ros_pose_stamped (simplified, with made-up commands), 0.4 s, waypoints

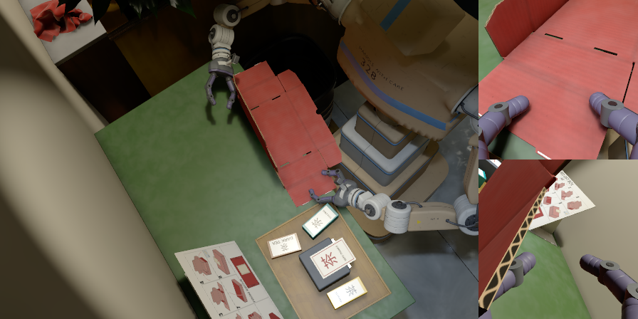R 446 -354 1043, 67 74 -7, 56 -44 70, 42, tips 0 -30 146, 0 29 147. L 379 14 875, 19 -84 -51, -98 -22 0, 58, tips 0 38 146, 0 -36 146. Base. Camera 737 372 2549, -13 -34 -93, -73 66 -14
right_pose: {position: {x: 0.4455, y: -0.3542, z: 1.0429}, orientation: {x: -0.508, y: -0.528, z: -0.680, w: 0.019}}
right_gripper: {position: 0.0422}
right_thumb: {thumb_x: 0.0000, thumb_y: -0.0300, thumb_z: 0.1458}
right_index: {index_x: 0.0000, index_y: 0.0288, index_z: 0.1467}
left_pose: {position: {x: 0.3786, y: 0.0140, z: 0.8748}, orientation: {x: 0.679, y: -0.543, z: 0.385, w: 0.310}}
left_gripper: {position: 0.0579}
left_thumb: {thumb_x: 0.0000, thumb_y: 0.0384, thumb_z: 0.1462}
left_index: {index_x: 0.0000, index_y: -0.0361, index_z: 0.1461}
base: {forward: 0.0000, left: 0.0000, turn_left: 0.000}

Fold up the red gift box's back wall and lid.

right_pose: {position: {x: 0.3935, y: -0.3421, z: 1.0497}, orientation: {x: -0.580, y: -0.488, z: -0.637, w: 0.141}}
right_gripper: {position: 0.0419}
right_thumb: {thumb_x: 0.0000, thumb_y: -0.0290, thumb_z: 0.1458}
right_index: {index_x: 0.0000, index_y: 0.0285, index_z: 0.1468}
left_pose: {position: {x: 0.3772, y: 0.0145, z: 0.8646}, orientation: {x: 0.685, y: -0.544, z: 0.379, w: 0.302}}
left_gripper: {position: 0.0584}
left_thumb: {thumb_x: 0.0000, thumb_y: 0.0360, thumb_z: 0.1464}
left_index: {index_x: 0.0000, index_y: -0.0386, index_z: 0.1471}
base: {forward: 0.0006, left: -0.0003, turn_left: 0.000}
